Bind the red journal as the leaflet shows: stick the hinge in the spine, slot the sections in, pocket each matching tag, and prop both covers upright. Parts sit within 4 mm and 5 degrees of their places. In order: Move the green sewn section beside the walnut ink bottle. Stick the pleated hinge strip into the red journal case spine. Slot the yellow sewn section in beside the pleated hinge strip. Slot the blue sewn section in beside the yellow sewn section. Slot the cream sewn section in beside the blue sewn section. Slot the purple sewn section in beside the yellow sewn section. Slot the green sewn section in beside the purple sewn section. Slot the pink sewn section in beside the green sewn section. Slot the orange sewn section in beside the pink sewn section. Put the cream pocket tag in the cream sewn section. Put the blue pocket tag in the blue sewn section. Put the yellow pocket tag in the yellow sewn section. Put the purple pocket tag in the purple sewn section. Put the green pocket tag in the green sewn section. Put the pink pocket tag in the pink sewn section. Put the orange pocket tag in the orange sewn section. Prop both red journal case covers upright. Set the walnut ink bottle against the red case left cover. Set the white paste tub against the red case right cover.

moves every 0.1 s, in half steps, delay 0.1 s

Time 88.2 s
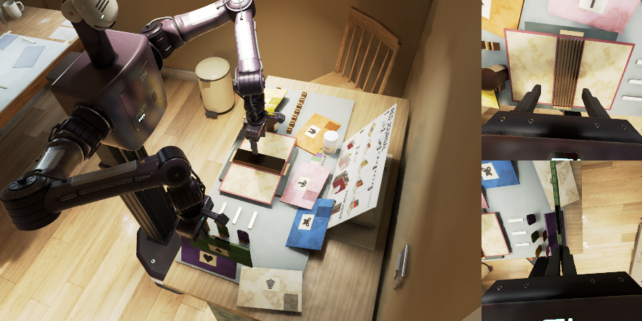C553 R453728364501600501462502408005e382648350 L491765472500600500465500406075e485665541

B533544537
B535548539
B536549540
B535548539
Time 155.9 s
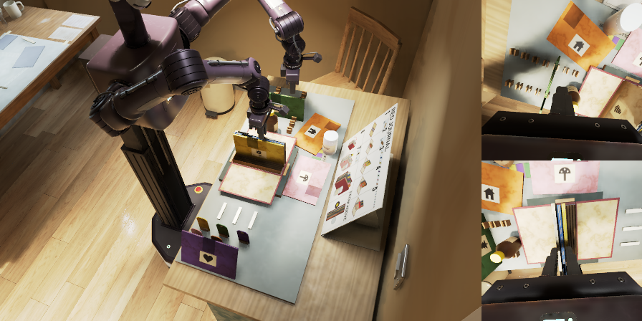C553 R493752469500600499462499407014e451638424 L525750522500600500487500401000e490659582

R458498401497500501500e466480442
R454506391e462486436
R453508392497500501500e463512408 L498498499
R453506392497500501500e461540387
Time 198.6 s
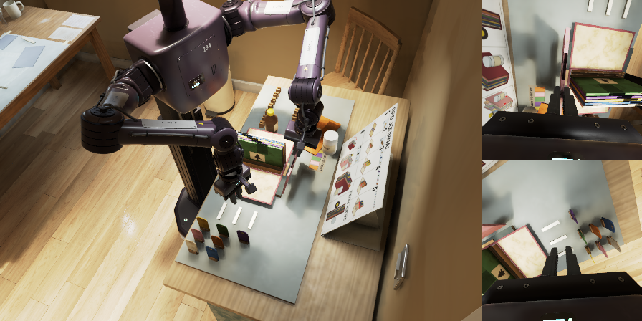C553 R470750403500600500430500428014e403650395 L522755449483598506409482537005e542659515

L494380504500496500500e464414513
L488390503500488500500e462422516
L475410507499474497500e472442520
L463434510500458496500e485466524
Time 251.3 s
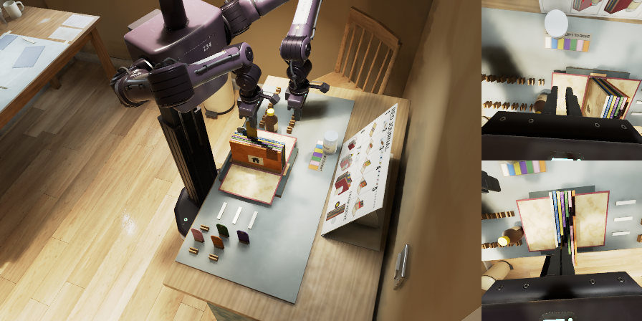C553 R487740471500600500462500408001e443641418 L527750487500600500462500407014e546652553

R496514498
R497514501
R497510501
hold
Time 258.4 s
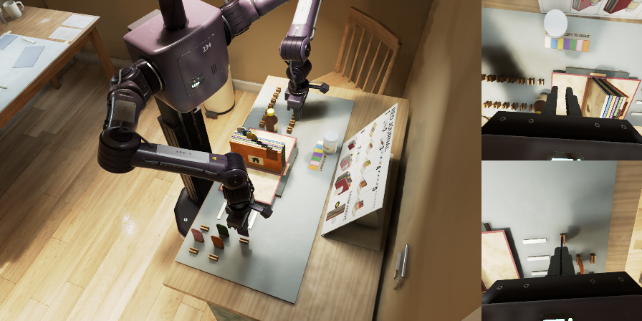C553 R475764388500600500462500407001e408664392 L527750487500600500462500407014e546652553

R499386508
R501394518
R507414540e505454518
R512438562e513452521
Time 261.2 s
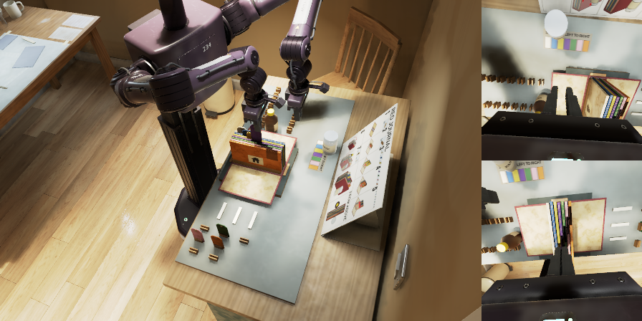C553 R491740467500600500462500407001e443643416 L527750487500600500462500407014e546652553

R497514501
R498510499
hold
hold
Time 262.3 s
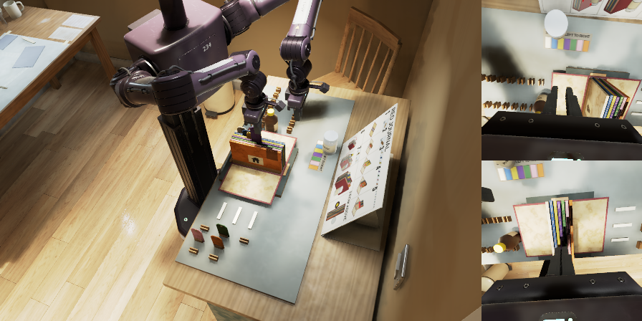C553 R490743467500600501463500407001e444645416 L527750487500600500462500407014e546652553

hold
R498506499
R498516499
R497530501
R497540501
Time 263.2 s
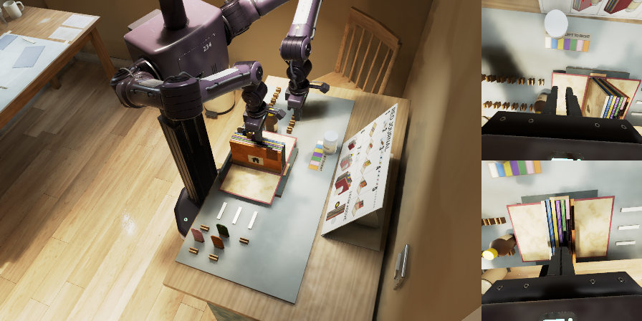C553 R491753467500600500463500407001e447651416 L527750487500600500462500407014e546652553

R497500501
R497496501
R498480499
R494462493500500500506
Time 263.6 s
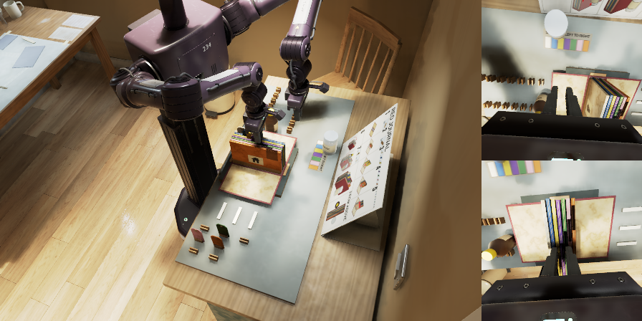C553 R490753467500600500463500407014e448651416 L527750487500600500462500407014e546652553

R482456471e462470482
R469456441
R458462416
R450472400
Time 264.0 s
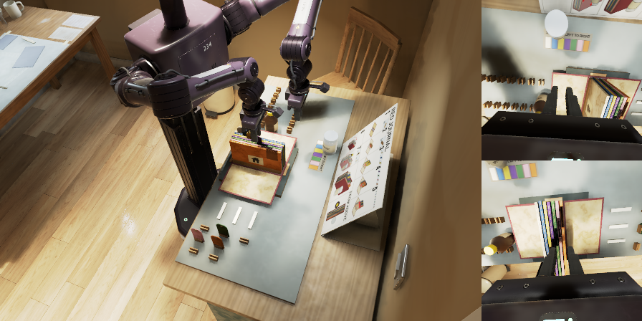C553 R488746462500600500463500407020e439645412 L527750488500600500462500407014e546652553

R448480395
R449486395e404496465
R449496397e410502472
R450504398498502499500e417512475
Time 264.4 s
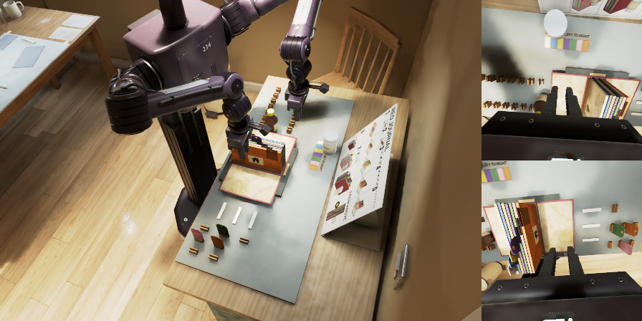C553 R477740437500600501463501407020e417643401 L527750487500600500462500407014e546652553

R452520403e428518480
R456536409e444528483
R461554418e460536483
R465570424e470544483
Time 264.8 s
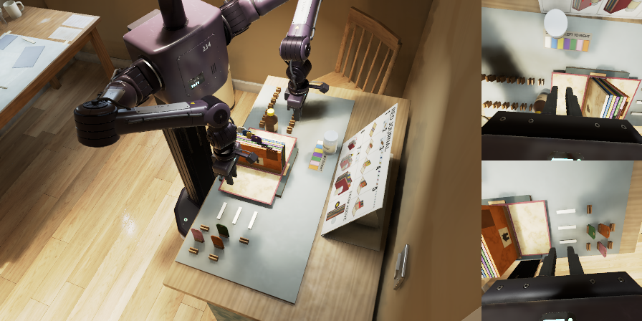C553 R467744415501600500462501407020e400648396 L527750487500600500462500407014e546652553

R467582429e476564479
R469582436e475574478
R472568449e484558487
R480548465e488538493
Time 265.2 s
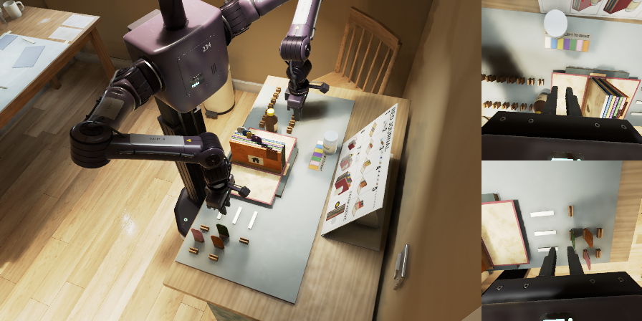C553 R460762399500600500462500407020e392661392 L527750487500600500462500407014e546652553

R492522483e497522497
hold
hold
hold
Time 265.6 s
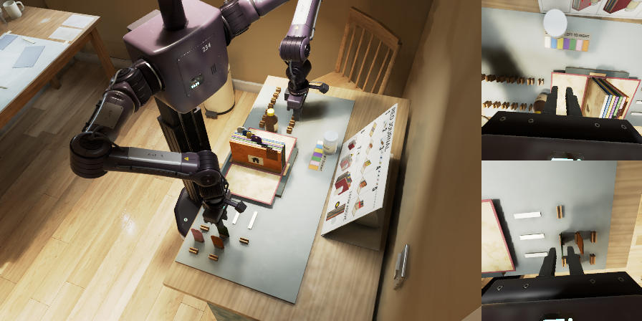C553 R457768394500600500462500407020e390666391 L527750487500600500462500407014e546652553

hold
R497500501
R497504501
R498510504
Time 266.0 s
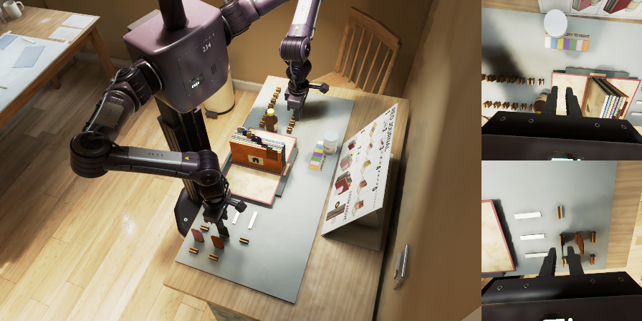C553 R457769394501600500462500407020e390666391 L527750487500600500462500407014e546652553

R500520504
R499534502e515526496
R499540502e513534495
R499534502500500500500e512524497
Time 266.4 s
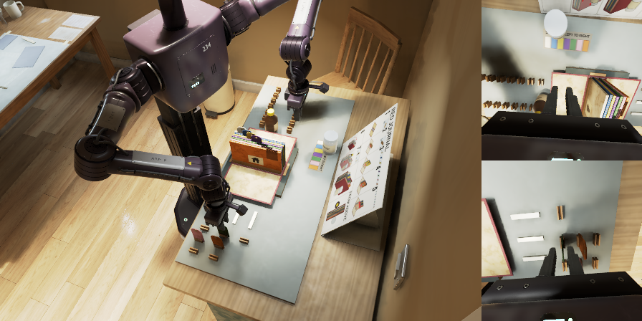C553 R457775394500600500462500407020e392669390 L527750487500600500462500407014e546652553

R499520502500500500480
hold
hold
hold
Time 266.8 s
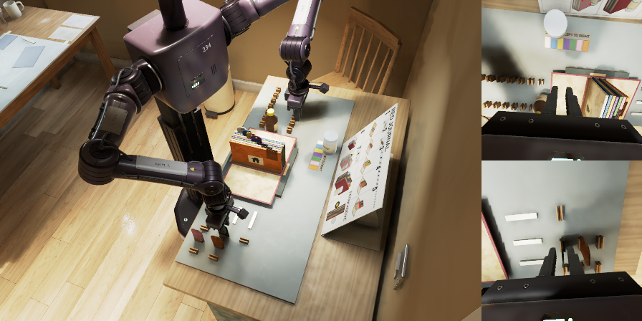C553 R457778394500600500462500407016e393672390 L527750487500600500462500407014e546652553

hold
hold
R498492504
R498482504
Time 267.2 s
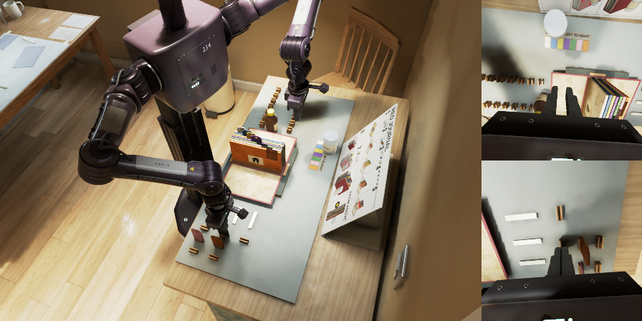C553 R457778394500600500462500407001e393672390 L527750487500600500462500407014e546652553

R501462503
R498436504
R498412504
R499394502
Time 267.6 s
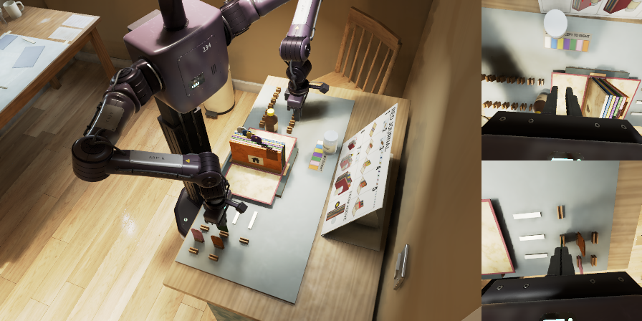C553 R457768394500600500462500407001e390669390 L527750487500600500462500407014e546652553

R500386504e493448512
R504388511e500434515
R511402524e512432518
R521424542e526434520
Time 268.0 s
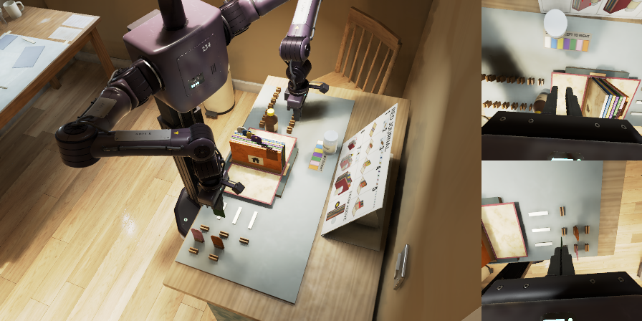C553 R458743396501600500462500407001e386658393 L527750487500600500462500407014e546652553

R532448562e542442518
R543470582e560460513
R550486596e574474510
R554496602e584480512
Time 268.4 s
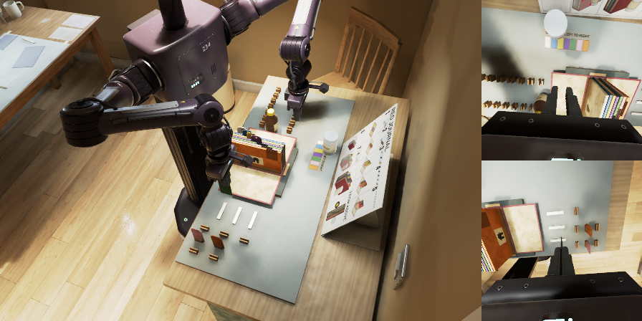C553 R466733411500600500462500407001e394646397 L527750487500600500462500407014e546652553

R557498605
R556500607
R556500607
R556498607
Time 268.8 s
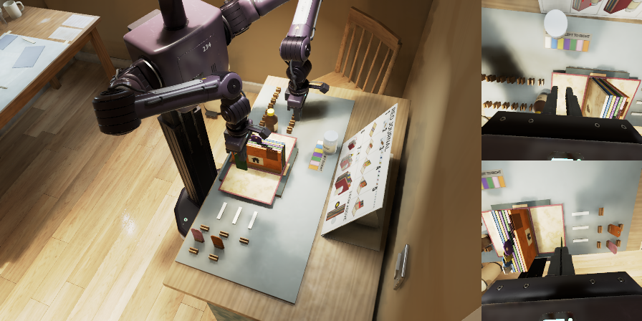C553 R479733434500600499462499407001e413642401 L527750487500600500462500407014e546652553

R554498606e595494548
R554498606e593494558
R546512590e580506552
R529536558
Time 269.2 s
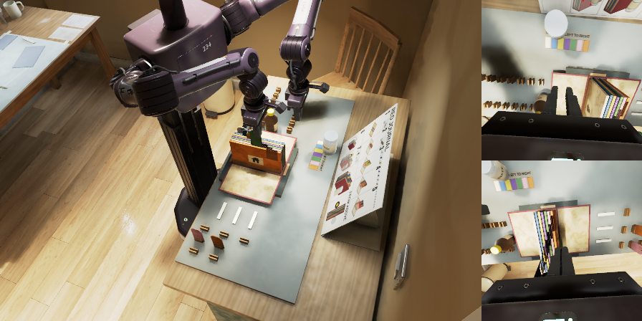C553 R492734458500600500462499407001e435641411 L527750487500600500462500407014e546652553

R512538527
R500518504
R496502498
hold
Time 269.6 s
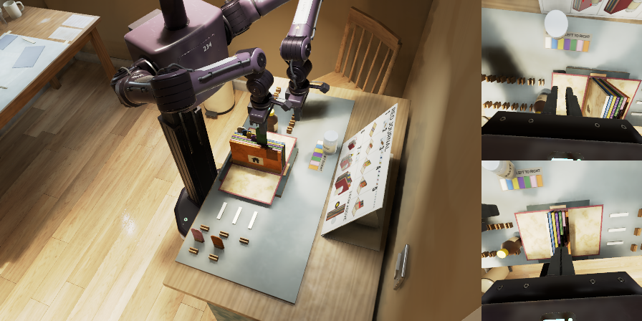C553 R495740463500600500462500407001e443644416 L527750487500600500462500407014e546652553

hold
R497500501
hold
R496502498
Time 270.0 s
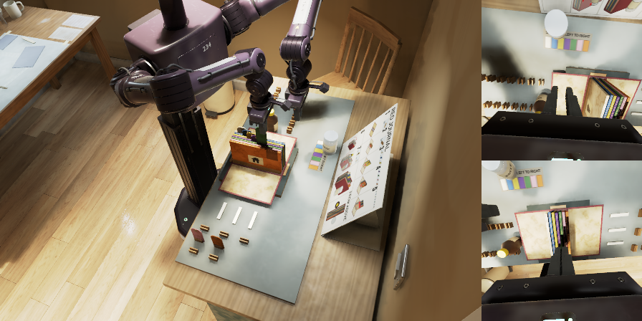C553 R495740463500600500462500407001e443644416 L527750487500600500462500407014e546652553

R496502498
R496508498
R496514498
R496514500
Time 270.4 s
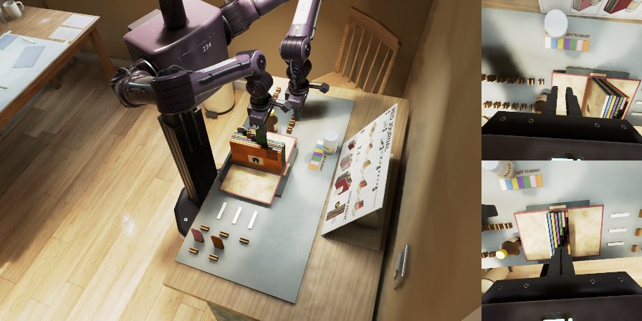C553 R495741463500600500462500407001e444645416 L527750487500600500462500407014e546652553

R497510501
hold
hold
hold
R496506500
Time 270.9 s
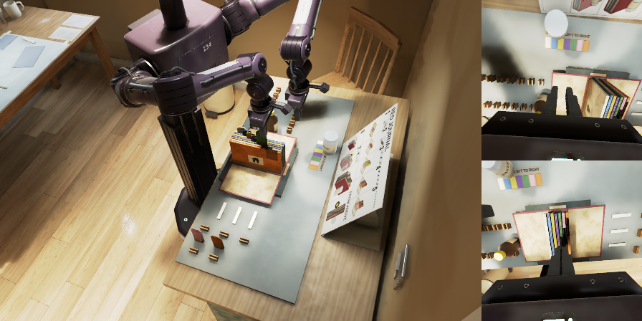C553 R495743463500600500462500407001e444646416 L527750487500600500462500407014e546652553

R496516498
R496530498
R497538501
R497536501
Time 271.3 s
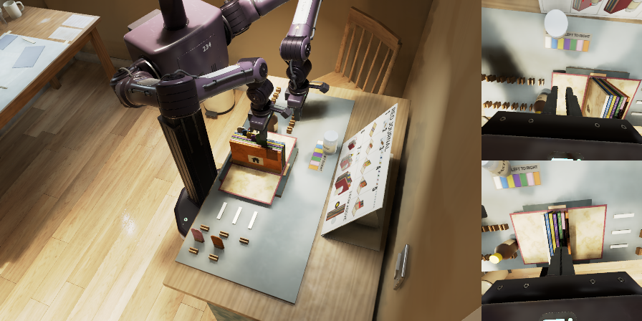C553 R495748463500600500462500407001e446648415 L527750487500600500462500407014e546652553

R497528501500500500513
R496514500
hold
hold
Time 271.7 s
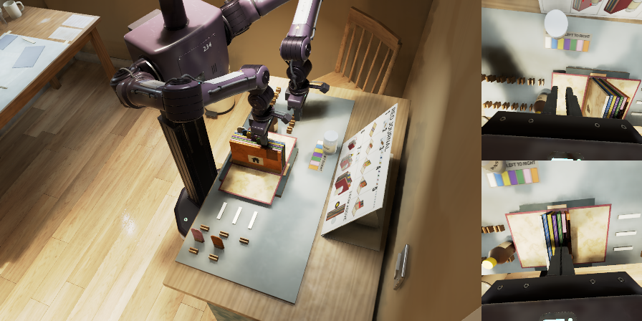C553 R495753463499600500462500407001e448652415 L527750487500600500462500407014e546652553

hold
hold
R497496501
R497482501
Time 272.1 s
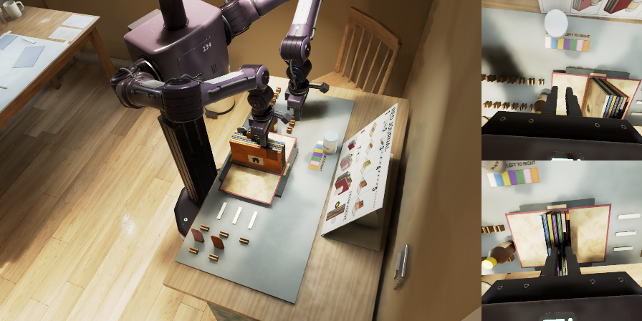C553 R495753463500600500462500407014e448652415 L527750487500600500462500407014e546652553

R493466495501500498506
R474456474
R454458450e440470468
R438464427
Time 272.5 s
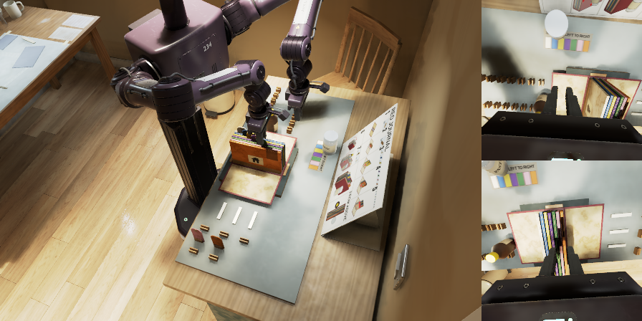C553 R492746459500600500462500407020e443648413 L527750488500600500462500407014e546652553

R427472416
R425480411
R423486410
R424492413499498502500e395502470
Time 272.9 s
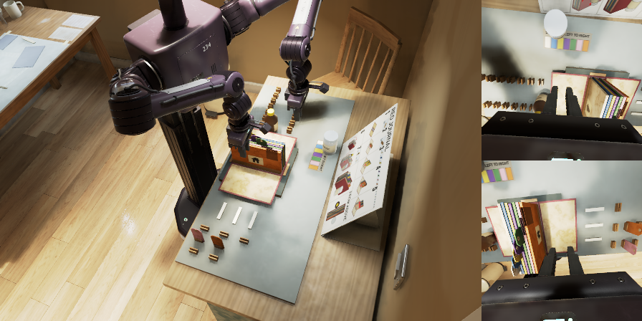C553 R477740440501600501462501407020e421645402 L527750487500600500462500407014e546652553

R424496413e396508479
R426504414e398520484
R428512414e404530489
R431526418e416536492
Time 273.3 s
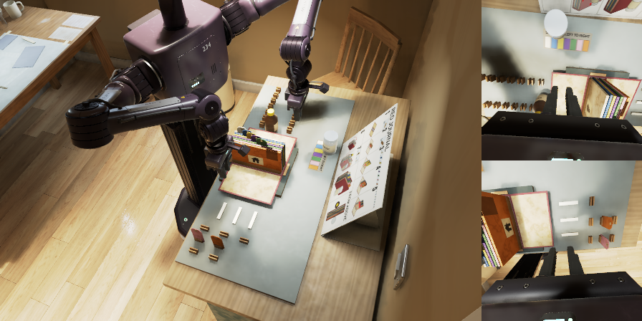C553 R460741421500600501463501407020e397647396 L527750487500600500462500407014e546652553

R435540424e428540495
R439558430e440544498
R443570434
R447578436e453560497
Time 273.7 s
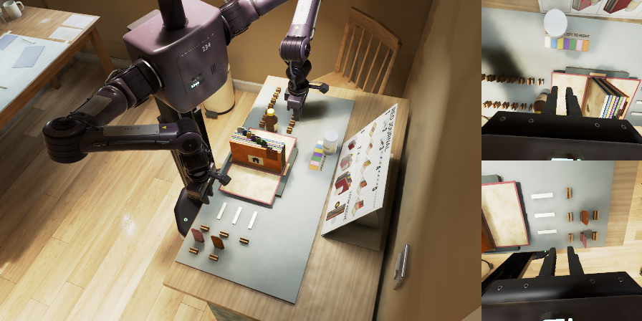C553 R446752404500600501463501407020e378656395 L527750487500600500462500407014e546652553

R450576439e459560500
R459562454e469548502
R472542468e480534502
R485520485
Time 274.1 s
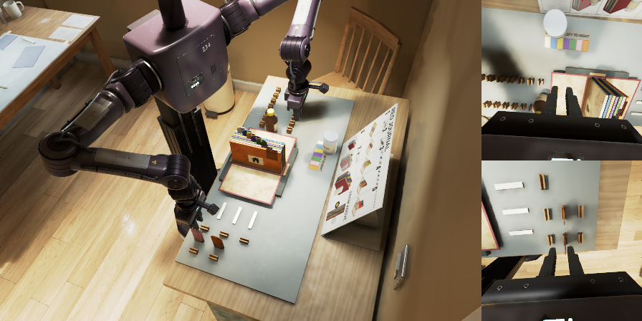C553 R436767391500600501463501407020e369669396 L527750487500600500462500407014e546652553

hold
hold
hold
hold
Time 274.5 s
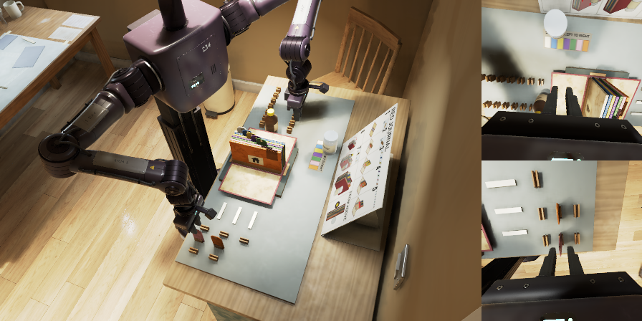C553 R435768390500600500463500407020e367671396 L527750487500600500462500407014e546652553

hold
R501498503
R503498503
hold
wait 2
